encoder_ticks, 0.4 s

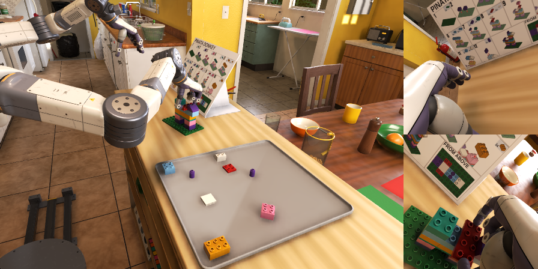R joints 68 50 -62 91 54 -71 43, 659 -286 96, 1 6 -100, 100 -7 1, 35, tips 15 13 112, 15 82 113, 6 45 64, -10 42 57, -22 41 52. L joints 90 18 -67 88 55 -97 60, 623 32 248, 0 0 -100, -100 0 0, 96, tips 15 12 123, 21 -106 124, 4 -106 125, -13 -107 122, -28 -104 102. Torso joints 706. Camera 29 -944 495, 64 59 -50, 69 -72 4
2824,2622,1347,3086,2667,1245,2538,35,15,13,112,15,82,113,6,45,64,-10,42,57,-22,41,52,3074,2257,1291,3049,2670,941,2731,96,15,12,123,21,-106,124,4,-106,125,-13,-107,122,-28,-104,102,706

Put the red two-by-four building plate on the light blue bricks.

2827,2621,1348,3087,2669,1239,2537,33,15,14,113,16,81,113,6,45,64,-11,42,57,-21,41,52,3074,2256,1291,3048,2670,941,2731,96,15,12,123,21,-106,124,4,-106,125,-13,-107,122,-28,-104,102,706
